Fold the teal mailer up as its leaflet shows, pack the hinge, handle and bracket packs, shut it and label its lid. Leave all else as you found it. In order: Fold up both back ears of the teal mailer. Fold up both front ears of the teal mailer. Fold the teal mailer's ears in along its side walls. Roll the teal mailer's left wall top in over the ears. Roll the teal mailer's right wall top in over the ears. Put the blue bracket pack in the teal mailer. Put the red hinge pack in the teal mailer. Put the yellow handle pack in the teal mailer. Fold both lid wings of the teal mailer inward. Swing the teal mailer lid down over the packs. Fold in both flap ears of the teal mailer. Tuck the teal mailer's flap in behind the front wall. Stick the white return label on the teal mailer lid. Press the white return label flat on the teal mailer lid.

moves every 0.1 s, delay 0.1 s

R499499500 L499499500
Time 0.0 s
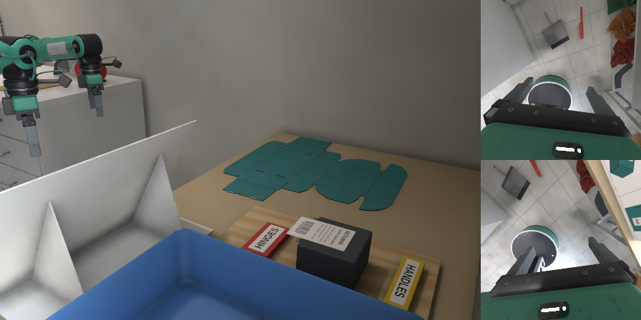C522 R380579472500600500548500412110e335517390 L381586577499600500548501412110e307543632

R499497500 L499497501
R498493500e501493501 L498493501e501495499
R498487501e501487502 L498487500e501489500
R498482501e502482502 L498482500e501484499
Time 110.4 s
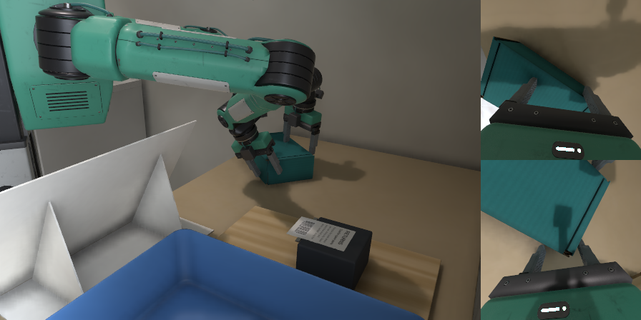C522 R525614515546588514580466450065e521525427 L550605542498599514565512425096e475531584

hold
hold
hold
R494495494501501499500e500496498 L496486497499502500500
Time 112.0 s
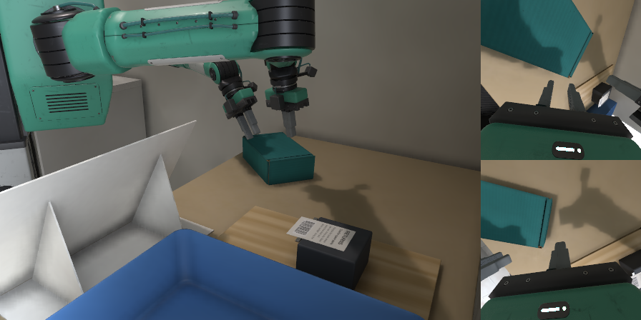C522 R541580510515599501563491423000e520505421 L513590522543574449545433441029e443548628

R530483544500509507500 L520501438485502490500e517535463
R529483544500508507500 L522501440486502490500e516535460
R529482545500508507500 L523502440486501489500e514537455
R524485536500507505500 L523502441487501489500
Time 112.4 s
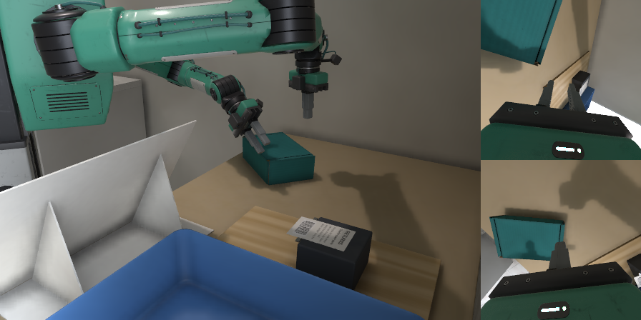C522 R554573529503600500554498416000e522505445 L522590496551555434533416456029e449563612

R512492519501504502500 L522502441487502490500
L522502441487501490500
L523501440487501490500
L518501451489501492500e507518453
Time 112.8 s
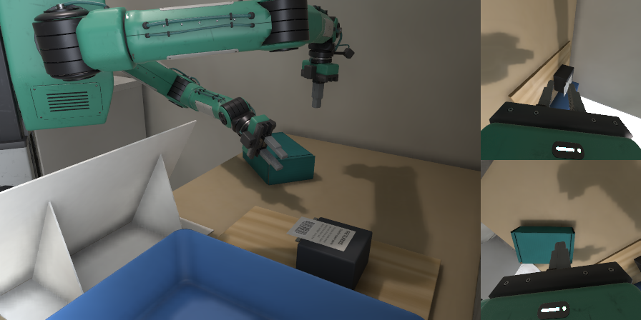C522 R559570536499600500549501413000e522506451 L532591472556533424519406473029e452577589

L509500475494500495500e505506475
L502501494e502502492
Le501499499
hold
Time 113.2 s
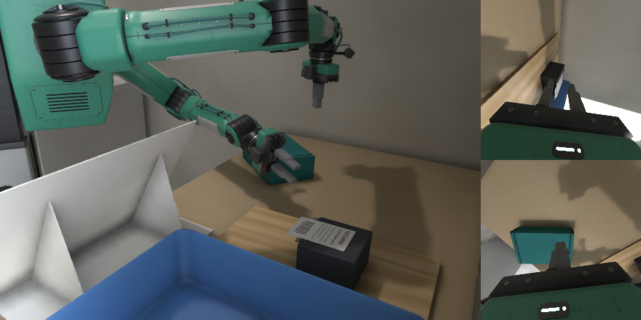C522 R559570536500600501549501413000e522506451 L535592462557524421513403481029e453579583

hold
hold
B500500497
B500500493
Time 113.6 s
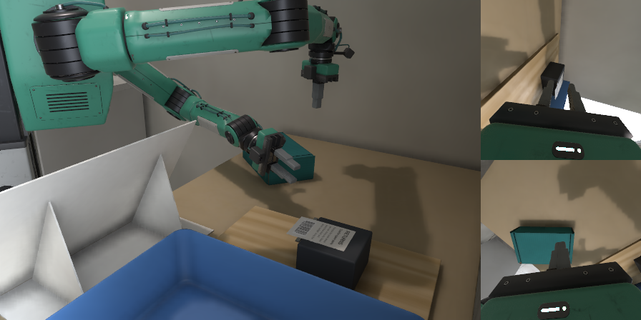C522 R559570536500600501549501413000e522506450 L535592462557524421513403480029e453579583

B500500491
B500500494
hold
B500500499
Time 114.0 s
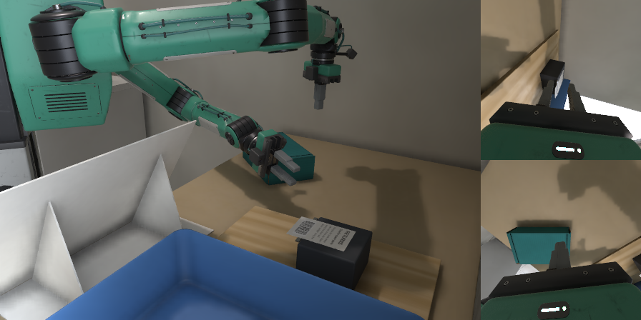C522 R560570532500600501547501412000e521506448 L535592459556524420513403480029e454579582

B500500498
hold
B500500497
B500500496
